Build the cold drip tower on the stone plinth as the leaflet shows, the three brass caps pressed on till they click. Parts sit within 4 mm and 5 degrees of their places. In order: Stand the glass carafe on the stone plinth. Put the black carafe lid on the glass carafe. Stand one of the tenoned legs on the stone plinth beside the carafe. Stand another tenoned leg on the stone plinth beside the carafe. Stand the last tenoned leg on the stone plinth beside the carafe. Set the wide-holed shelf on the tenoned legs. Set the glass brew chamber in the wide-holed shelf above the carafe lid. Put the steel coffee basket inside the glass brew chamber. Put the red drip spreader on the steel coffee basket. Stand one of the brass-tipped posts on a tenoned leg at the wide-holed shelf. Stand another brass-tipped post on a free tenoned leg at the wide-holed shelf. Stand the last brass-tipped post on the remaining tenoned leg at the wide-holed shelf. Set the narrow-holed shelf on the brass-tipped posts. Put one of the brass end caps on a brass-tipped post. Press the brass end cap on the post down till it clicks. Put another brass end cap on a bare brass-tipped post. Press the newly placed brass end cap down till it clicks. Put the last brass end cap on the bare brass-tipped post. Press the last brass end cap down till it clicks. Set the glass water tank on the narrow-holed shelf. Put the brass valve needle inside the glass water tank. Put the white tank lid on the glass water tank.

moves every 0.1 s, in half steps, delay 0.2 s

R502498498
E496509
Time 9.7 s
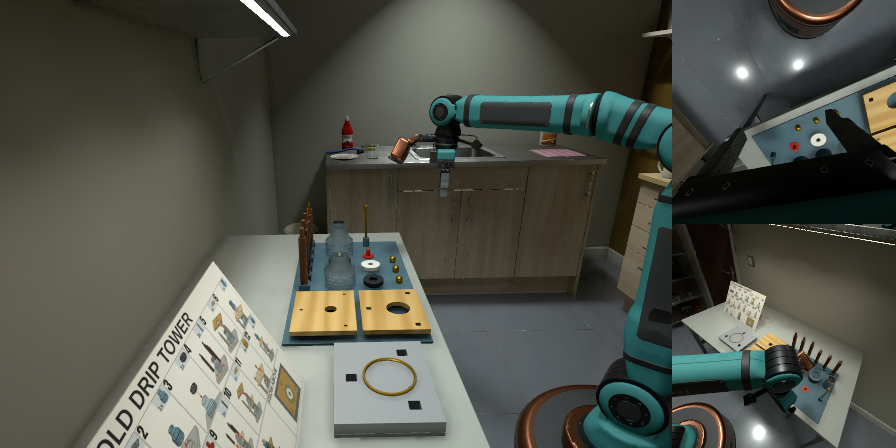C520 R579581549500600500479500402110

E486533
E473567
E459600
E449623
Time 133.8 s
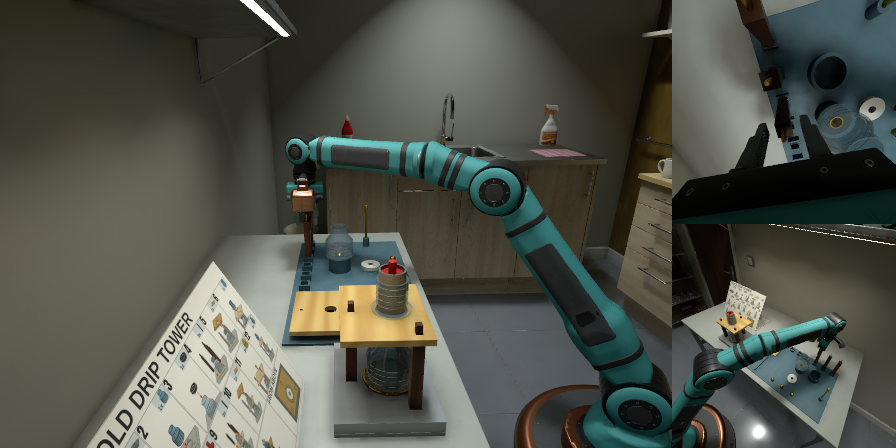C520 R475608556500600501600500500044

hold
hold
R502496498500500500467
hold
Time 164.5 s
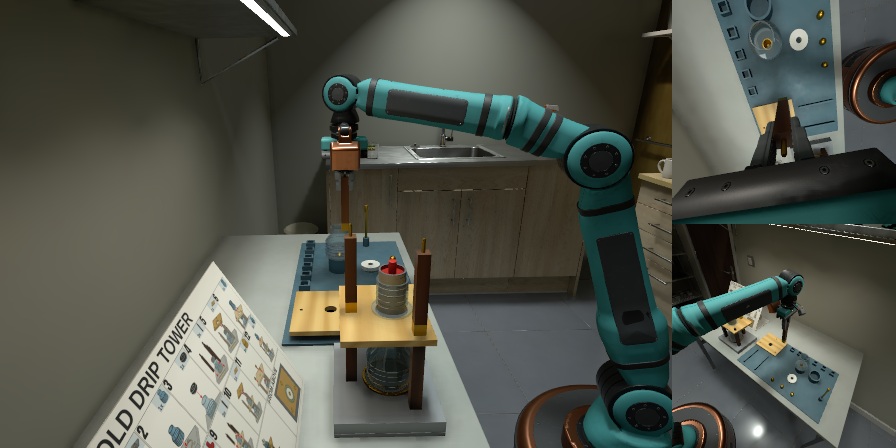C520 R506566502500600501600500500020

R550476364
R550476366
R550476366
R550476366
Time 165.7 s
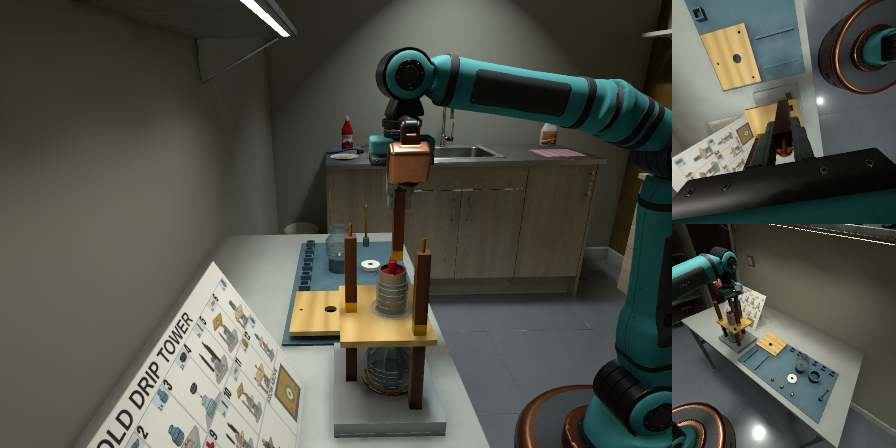C520 R529558436500600501600500500020

R508526488
hold
hold
hold
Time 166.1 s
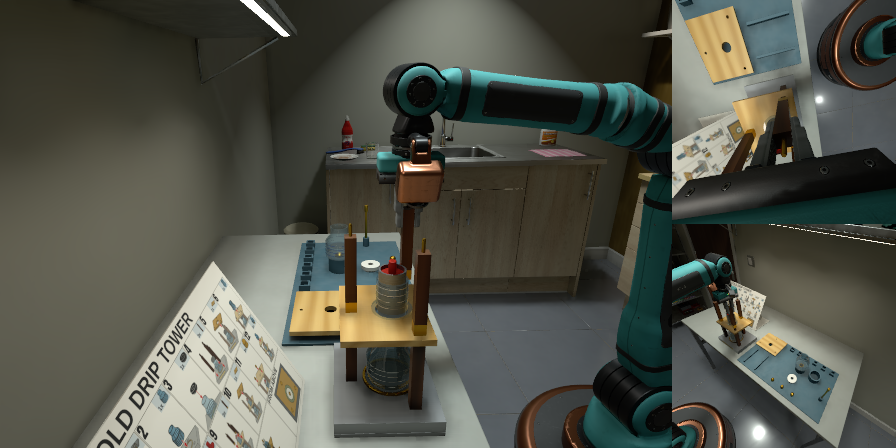C520 R532564430500600501600500500020

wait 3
R502498504
hold
R502498504
hold
hold
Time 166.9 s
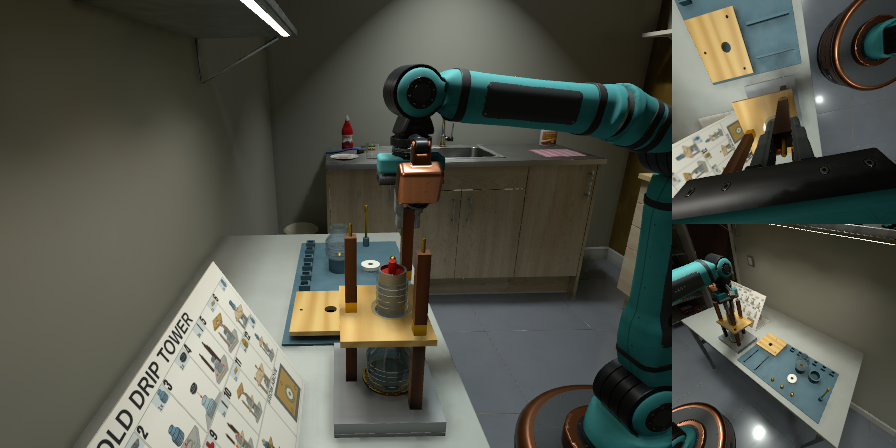C520 R532564430500600501600500500020

R502498500
R502502500
R502506498
R502510500
R502510500
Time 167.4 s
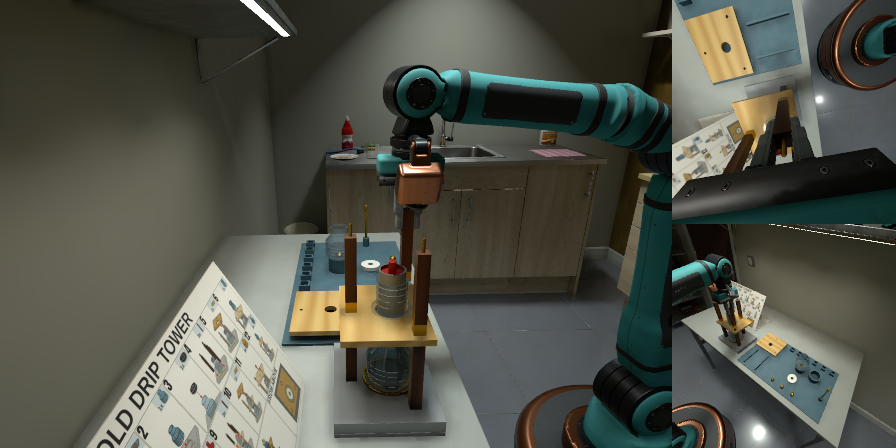C520 R531565430500600501600500500020

R502512502
R502512502
R502512500
R502510500
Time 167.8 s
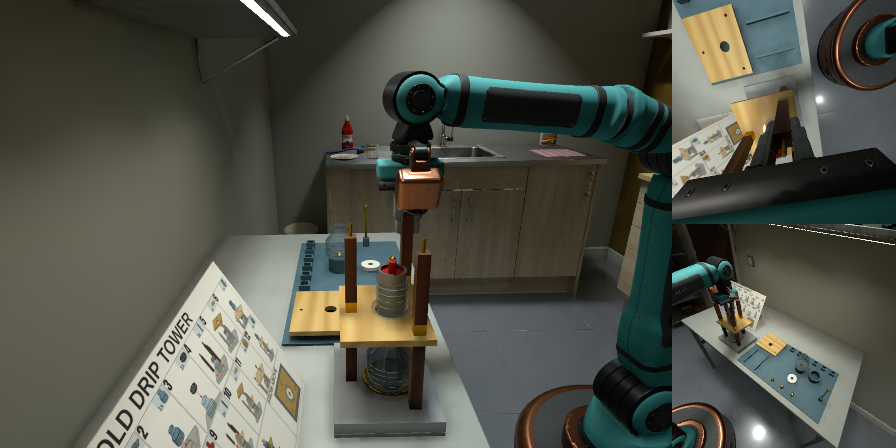C520 R531567430500600501600500500020

R504510500
R504508502
hold
hold
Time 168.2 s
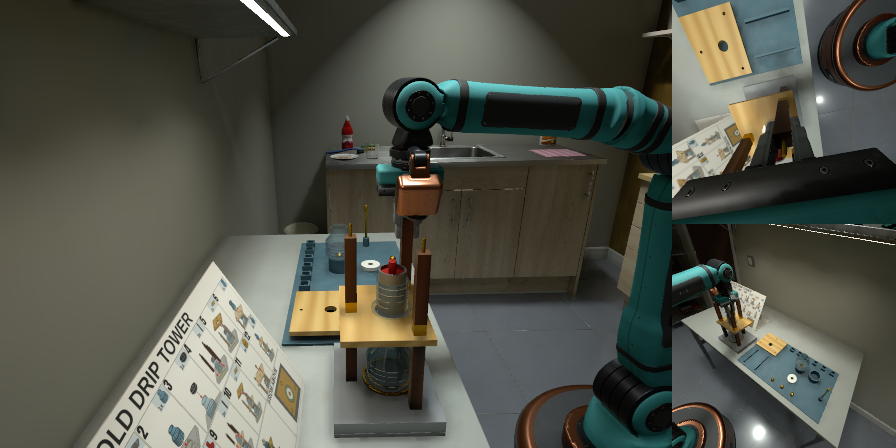C520 R531570430500600501600500500020

hold
R502498500500500500518
hold
hold
hold
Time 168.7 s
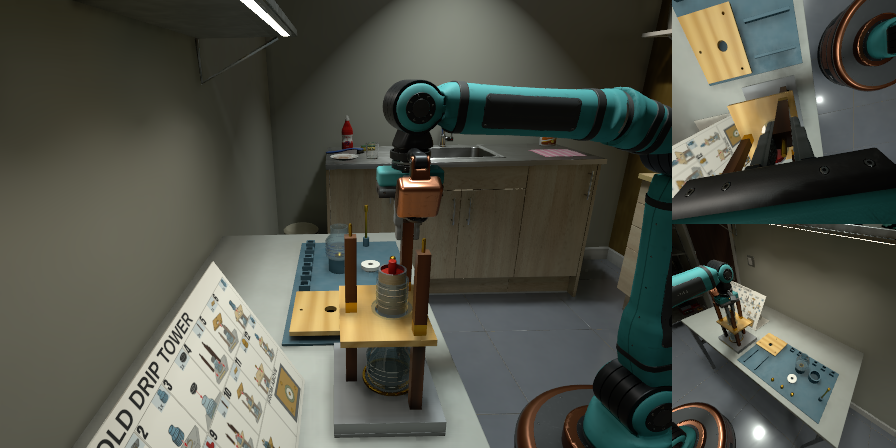C520 R532570430500600501600500500020

R502496502
R502476502
R502452502
R502424500
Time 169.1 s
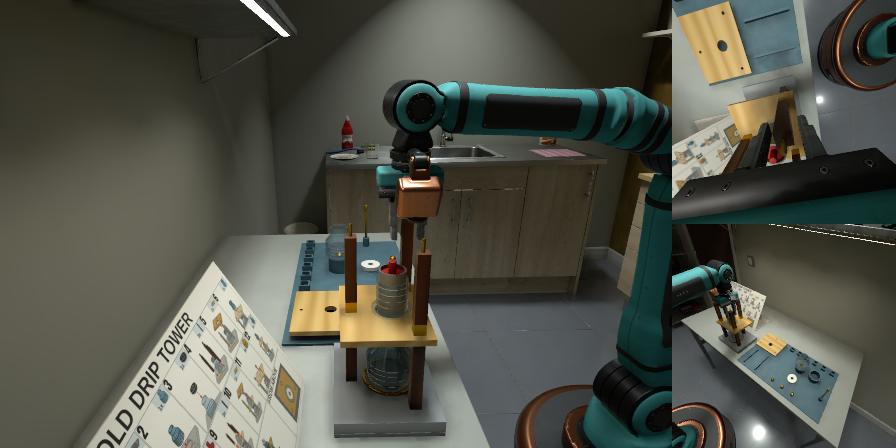C520 R532570430500600501600500500038

R502406502
R496412510
R488430524
R472472548
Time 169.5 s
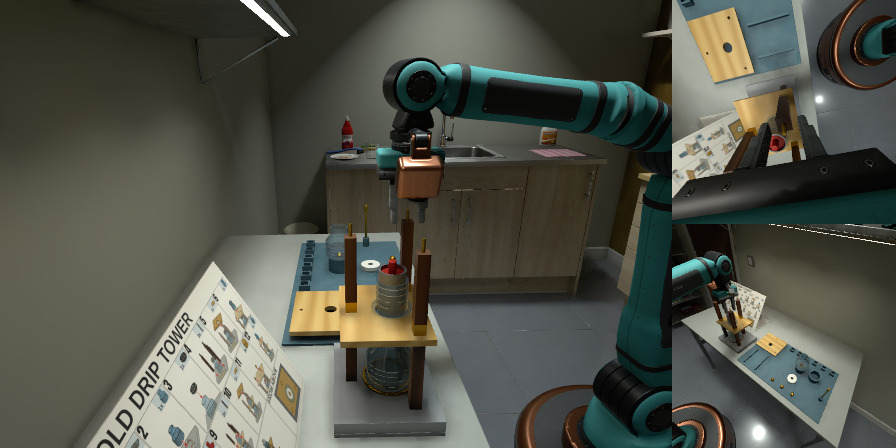C520 R531560430500600501600500500038

R458512568
R448548586
R444570592500500500525
R442582594
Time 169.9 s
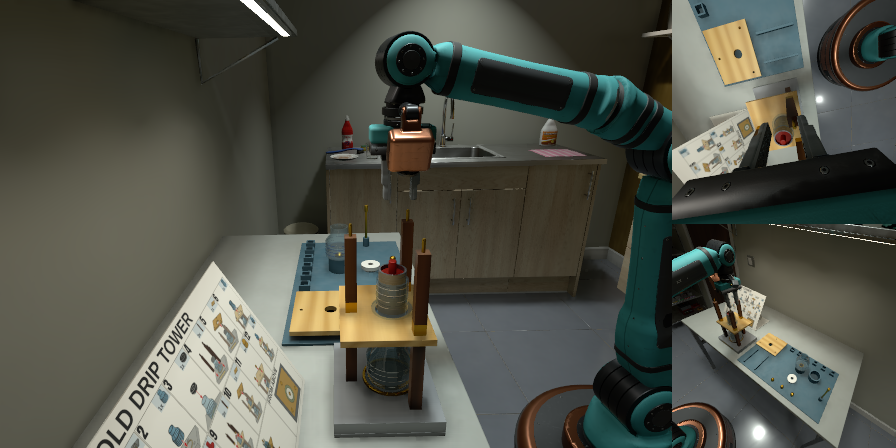C520 R527553436500600501600500500038

R442584592
R446590590
R446594586
R452602578
